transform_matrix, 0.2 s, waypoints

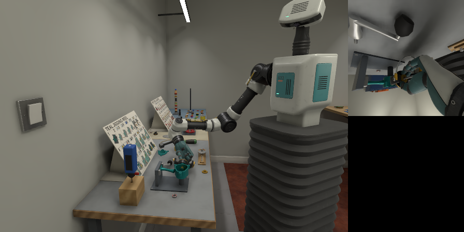R 473 -202 868, 39 92 3, -45 22 -87, 18, tips 14 29 124, 24 62 125, 7 63 125, -9 40 59, -21 40 53. Base. Camera 852 628 1300, -37 -91 -21, -92 38 -2
matrix: 0.803 -0.451 0.390 0.473 -0.325 0.218 0.920 -0.202 -0.500 -0.865 0.028 0.868; gripper: 0.018; thumb: 0.014 0.029 0.124; index: 0.024 0.062 0.125; middle: 0.007 0.063 0.125; ring: -0.009 0.040 0.059; little: -0.021 0.040 0.053
base: 0.000 0.000 0.000

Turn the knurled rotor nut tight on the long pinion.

matrix: 0.718 -0.577 0.388 0.474 -0.269 0.283 0.921 -0.201 -0.641 -0.766 0.048 0.869; gripper: 0.016; thumb: 0.014 0.028 0.124; index: 0.024 0.063 0.125; middle: 0.007 0.064 0.125; ring: -0.009 0.040 0.060; little: -0.021 0.040 0.054
